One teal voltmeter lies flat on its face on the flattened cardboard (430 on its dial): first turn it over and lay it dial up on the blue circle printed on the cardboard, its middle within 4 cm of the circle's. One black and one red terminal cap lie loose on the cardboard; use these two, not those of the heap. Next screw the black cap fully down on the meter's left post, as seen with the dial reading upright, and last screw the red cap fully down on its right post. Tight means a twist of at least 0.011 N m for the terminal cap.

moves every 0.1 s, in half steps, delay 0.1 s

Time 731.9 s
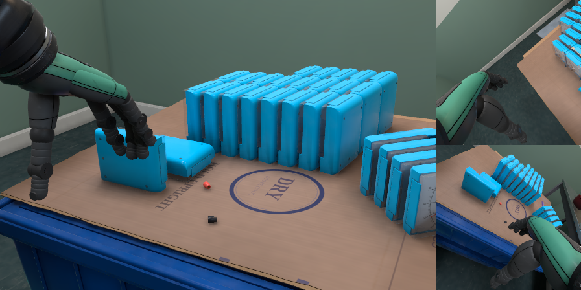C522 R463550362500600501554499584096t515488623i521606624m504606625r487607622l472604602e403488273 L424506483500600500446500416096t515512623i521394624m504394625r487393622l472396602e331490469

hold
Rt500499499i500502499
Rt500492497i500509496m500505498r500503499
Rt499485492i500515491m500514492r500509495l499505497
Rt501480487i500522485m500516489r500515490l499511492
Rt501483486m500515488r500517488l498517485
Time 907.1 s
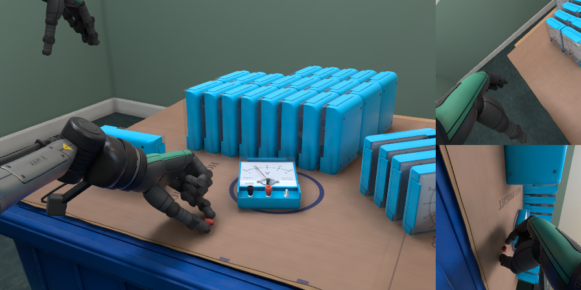C522 R492589397570570487518500598012t514528624i515566625m506544574r490540566l479539559e443530298 L424539483500600499446499416096t515512623i521394624m504394625r487393622l472396602e346544472

Rt501505500
Rt501504500i501496500
Rt501504500i501495500
Rt500504500
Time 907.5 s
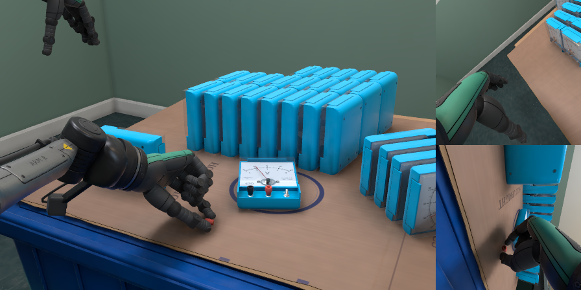C522 R492589397570570487518500598005t515533624i515562626m506544574r490540566l479539559e443530298 L424539483500600499446499416096t515512623i521394624m504394625r487393622l472396602e346544472

Rt500504500i500494500
Rt500504500i501494500
Rt500504500i501493500
hold
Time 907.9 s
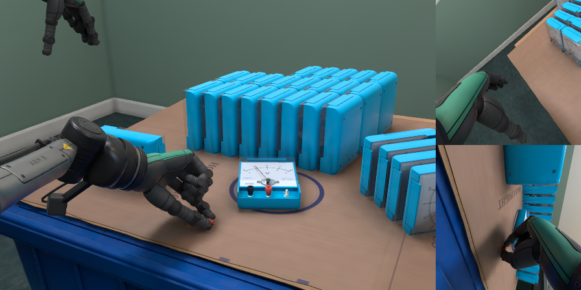C522 R492588397570570488518500598000t515537625i516559627m506544574r490540566l479539559e443530298 L424539483500600499446499416096t515512623i521394624m504394625r487393622l472396602e346544472

Rt500504498i501492497
Rt501508497i502489496m500500497r500500497l500500498
Rt502510496i502488495
Rt502511497m500500497r500500497l501500497
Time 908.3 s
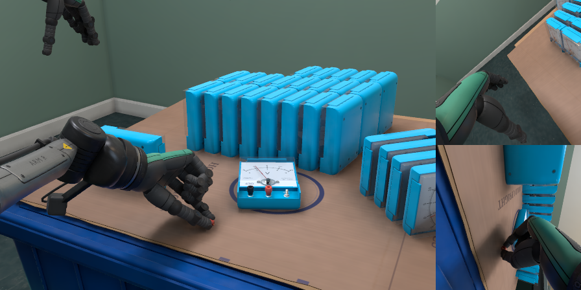C522 R492588397570570488518500598000t514538624i516556626m506544572r490540564l479539558e443530298 L424539483500600499446499416096t515512623i521394624m504394625r487393622l472396602e346544472

Rm500500497r500500497
Rm500500497r500500497l501500498
Rm500500497r500500497l500500498
R500498500
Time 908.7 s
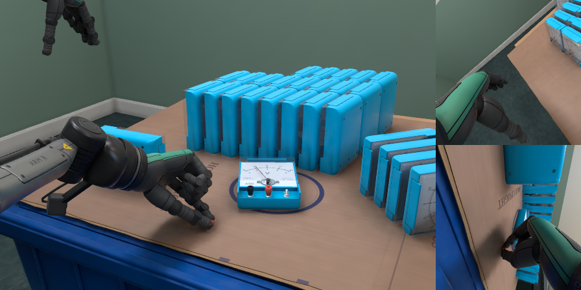C522 R492588397570570488518500598000t515538624i516556626m506544569r491540561l480539555e443530298 L424539483500600499446499416096t515512623i521394624m504394625r487393622l472396602e346544472

R500484500t502508497i502491497m500500497r500500497l500500498
R500466500500500503500t502507498i501492498m500500497l500501498
R506442500506502508500t501503499i500496499r499501499
R514430502512508517500i500497499m500500501r499502500l500501500
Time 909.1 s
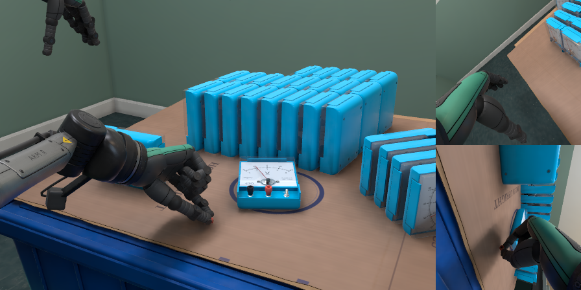C522 R493582397568572488518499598000t515539624i516555626m506544565r490540558l479540553e442529297 L424539483500600499446499416096t515512623i521394624m504394625r487393622l472396602e346544472

R528444508522516529500r499502501l500500501e504494498
R540468510531524540500t501504499m500500502r500501502e514498508
R548482510537528546500e516506512
R548484510538528547500e516508512
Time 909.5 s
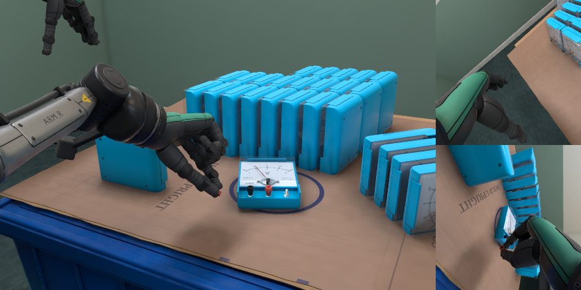C522 R498575399549587494532489594000t516538624i516555626m506544567r490542560l478540554e443529298 L424538483500600499446499416096t515512623i521394624m504394625r487393622l472396602e346544472

R547488509538528547500e517504514
R547488509538528547500
R547490509538528547500
R547494509538528547500
